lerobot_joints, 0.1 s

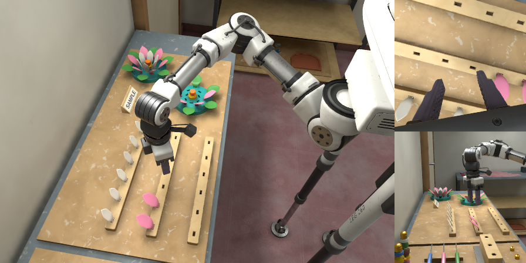R joints 42 107 -89 109 109 -88 38, 680 105 919, -5 -3 -100, -47 88 0, 50. Torso joints 573. Base. Camera 534 580 1652, 7 -63 -77, -99 -16 4
{"j1.pos": 42.1, "j2.pos": 107.4, "j3.pos": -89.1, "j4.pos": 109.2, "j5.pos": 108.9, "j6.pos": -88.0, "j7.pos": 38.2, "grip.pos": 46, "t1.pos": 573.4, "forward.pos": 0.0, "left.pos": 0.0, "turn_left.pos": 0.0}

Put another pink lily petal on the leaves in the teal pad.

{"j1.pos": 32.3, "j2.pos": 108.5, "j3.pos": -92.5, "j4.pos": 102.6, "j5.pos": 110.6, "j6.pos": -86.0, "j7.pos": 60.9, "grip.pos": 46, "t1.pos": 572.2, "forward.pos": 0.0, "left.pos": -0.1, "turn_left.pos": 0.0}
